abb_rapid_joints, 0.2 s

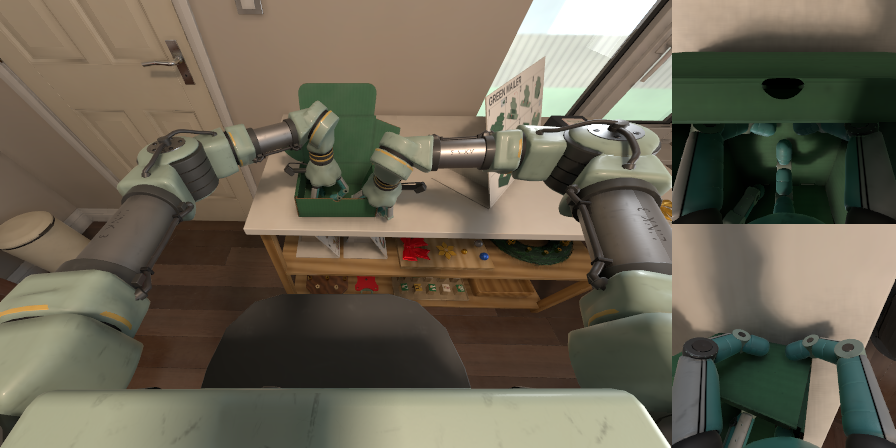R joints 92 30 -102 109 -139 91 87, 539 -113 15, 34 0 -94, -81 51 -29, 32, tips 0 -26 131, 11 4 131, -29 17 140. L joints 84 12 -89 70 -128 104 56, 578 29 0, 1 -4 -100, 87 49 -1, 22, tips 0 20 130, 16 -9 129, -17 -9 131. Torso joints 280. Base. Head 0 52. Camera 100 -1 489, 62 0 -79, 0 -100 0
T_ROB_R: MoveAbsJ [92.2,30.1,-101.7,108.7,-138.9,90.9,86.9], vmax, fine, tool0;
T_ROB_R: g_MoveTo 31.9;
T_ROB_R: Set_thumb [0.0,-26.0,131.1];
T_ROB_R: Set_index [10.8,4.2,130.8];
T_ROB_R: Set_middle [-29.5,17.4,139.9];
T_ROB_L: MoveAbsJ [84.2,11.6,-88.7,70.4,-127.6,104.1,55.9], vmax, fine, tool0;
T_ROB_L: g_MoveTo 21.8;
T_ROB_L: Set_thumb [0.0,19.6,129.9];
T_ROB_L: Set_index [15.5,-8.9,129.5];
T_ROB_L: Set_middle [-16.8,-9.4,130.6];
Set_torso [280.2];
Set_base [0.0,0.0,0.0];
Set_head [-0.1,51.6];

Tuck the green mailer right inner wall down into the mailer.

T_ROB_R: MoveAbsJ [92.2,30.0,-101.6,108.6,-138.9,90.9,86.8], vmax, fine, tool0;
T_ROB_R: g_MoveTo 4.0;
T_ROB_R: Set_thumb [0.0,-17.0,127.1];
T_ROB_R: Set_index [-4.8,-2.7,117.1];
T_ROB_R: Set_middle [-6.5,4.4,128.9];
T_ROB_L: MoveAbsJ [83.7,11.5,-88.8,70.3,-127.6,103.8,55.9], vmax, fine, tool0;
T_ROB_L: g_MoveTo 27.5;
T_ROB_L: Set_thumb [0.0,22.1,132.3];
T_ROB_L: Set_index [18.7,-11.1,132.2];
T_ROB_L: Set_middle [-19.3,-10.5,132.4];
Set_base [0.1,0.0,0.0];
Set_head [0.0,51.6];
